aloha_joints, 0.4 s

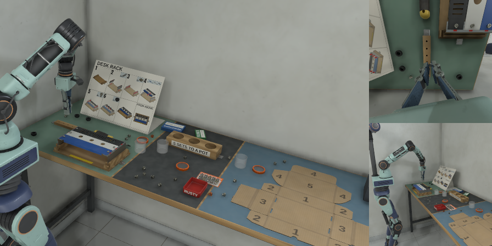R joints 21 53 53 96 -50 56 -55, 542 130 107, 1 0 -100, -97 -26 -1, 9. Torso joints 427. Base. Camera -824 -1027 962, 83 33 -45, 41 -91 9
[0.372, 0.932, 0.917, 1.673, -0.873, 0.985, -0.966, 0.07, 0.427, 0.000, 0.000, 0.000]

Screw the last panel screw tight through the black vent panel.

[0.602, 0.903, 0.974, 1.799, -0.915, 0.965, -1.373, 0.00, 0.427, 0.000, 0.000, 0.000]
